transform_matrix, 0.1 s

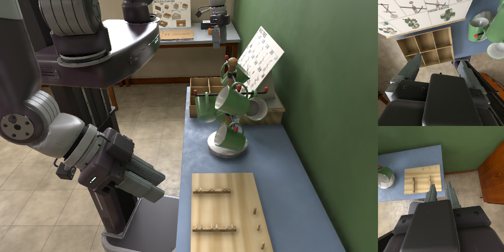R 311 -439 353, 68 18 -71, 26 -97 1, 26. L 328 410 350, 10 -7 -99, -19 -98 5, 94. Base. Camera 446 -699 686, -20 79 -58, 97 22 -4
right matrix: 0.688 0.256 0.679 0.311 0.186 -0.967 0.176 -0.439 0.701 0.005 -0.713 0.353; gripper: 0.026
left matrix: 0.976 -0.194 0.102 0.328 -0.187 -0.980 -0.074 0.410 0.114 0.053 -0.992 0.350; gripper: 0.094
base: 0.000 0.000 0.000

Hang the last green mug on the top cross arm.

right matrix: 0.688 0.255 0.679 0.311 0.186 -0.967 0.175 -0.438 0.701 0.006 -0.713 0.353
left matrix: 0.961 -0.250 0.121 0.304 -0.246 -0.968 -0.047 0.433 0.129 0.015 -0.991 0.347
